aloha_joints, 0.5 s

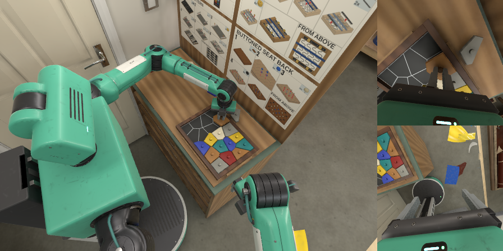R joints 93 66 -69 132 -73 106 -112, 403 -288 297, 0 0 -100, 0 -100 0, 110. L joints 74 33 -83 95 76 -89 112, 603 140 66, 0 0 -100, 78 -62 0, 13. Torso joints 661. Base. Camera 215 -320 965, 21 47 -86, 90 -44 -2
[1.287, 0.584, -1.447, 1.661, 1.327, -1.554, 1.963, 0.11, 1.623, 1.154, -1.211, 2.295, -1.278, 1.856, -1.954, 1.00, 0.661, 0.000, 0.000, 0.000]

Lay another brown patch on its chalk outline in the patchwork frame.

[1.265, 0.581, -1.456, 1.647, 1.307, -1.535, 1.955, 0.24, 1.623, 1.154, -1.211, 2.295, -1.278, 1.856, -1.954, 1.00, 0.661, 0.000, 0.000, 0.000]
